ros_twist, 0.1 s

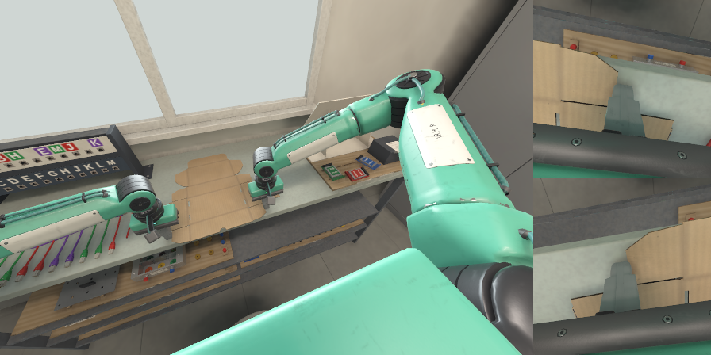R 501 -161 812, -1 -1 -100, 0 100 -1, 0. L 498 179 812, 0 2 -100, -1 100 2, 0. Base. Head -20 45. Camera 131 -28 1355, 66 -24 -71, -34 -94 0

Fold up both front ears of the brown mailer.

right_twist: {linear: {x: -0.002, y: 0.006, z: 0.057}, angular: {x: 0.00, y: -0.02, z: 0.03}}
right_gripper: {position: 0.000}
left_twist: {linear: {x: 0.001, y: -0.006, z: 0.057}, angular: {x: 0.00, y: 0.00, z: 0.00}}
left_gripper: {position: 0.000}
cmd_vel: {linear: {x: 0.000, y: 0.000}, angular: {z: 0.00}}
head: {pan: 0.00, tilt: 0.00}
